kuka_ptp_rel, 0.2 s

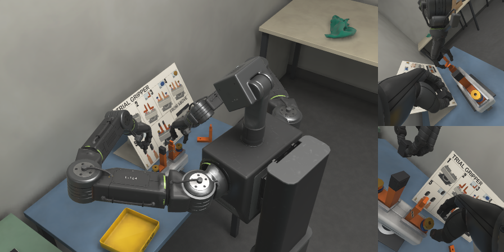R joints 92 39 -101 132 48 -81 92, 439 -66 935, 0 0 -100, 99 12 0, 34, tips 13 16 104, 20 63 105, 5 63 105, -9 34 56, -18 33 50. L joints 102 50 -102 111 112 -50 -26, 464 91 992, 0 -1 -100, -17 99 -1, 11, tips 12 -26 104, 20 -50 105, 5 -51 105, -8 -36 47, -18 -35 43. Torso joints 691. Base. Camera -456 753 2035, 55 -53 -65, -70 -71 -1

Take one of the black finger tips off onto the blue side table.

R: PTP_REL {A1 6.56, A2 -3.77, A3 -6.46, A4 -0.68, A5 2.41, A6 1.38, A7 7.89}
R: GRIP(34.4)
L: PTP_REL {A1 -4.35, A2 2.56, A3 0.28, A4 -2.12, A5 -0.25, A6 0.27, A7 -5.86}
L: GRIP(0.0)
L: SET_thumb({thumb_x 0.0, thumb_y 1.1, thumb_z 0.0})
L: SET_index({index_x -0.4, index_y -1.0, index_z 0.3})
L: SET_middle({middle_x 0.5, middle_y -1.2, middle_z 0.2})
L: SET_ring({ring_x 0.1, ring_y 1.2, ring_z 2.7})
L: SET_little({little_x 0.4, little_y -0.1, little_z 1.0})
SET_torso({t1 -1.2})
